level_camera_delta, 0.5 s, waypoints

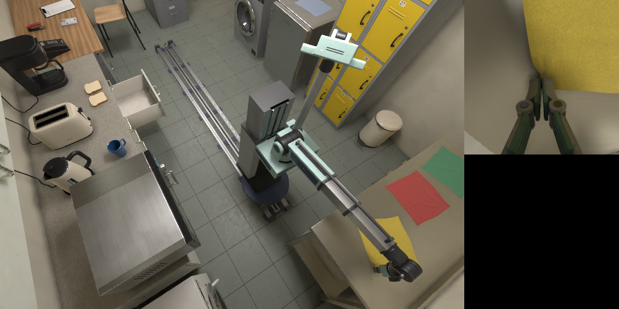R 757 1278 -11, 1 100 0, 99 -1 12, 2. Base. Camera 2154, 1 89 45, 100 -1 0

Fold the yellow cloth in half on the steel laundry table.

R548455526500500501501 B500500500
